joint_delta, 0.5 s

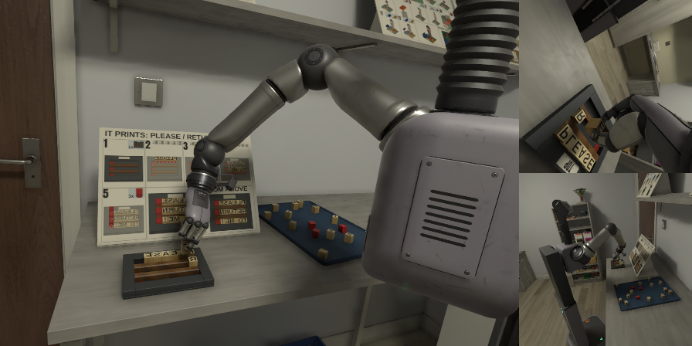R joints 126 12 21 92 11 -45 -151, 483 -28 68, 35 15 -92, -74 65 -18, 8, tips 13 25 104, 13 52 105, 5 38 52, -8 36 47. Torso joints 821. Base. Camera 74 439 379, 46 -86 -23, -86 -49 10

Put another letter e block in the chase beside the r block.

R478493507475486480482492t501511497i501490497m500500500r500500500 B500500500
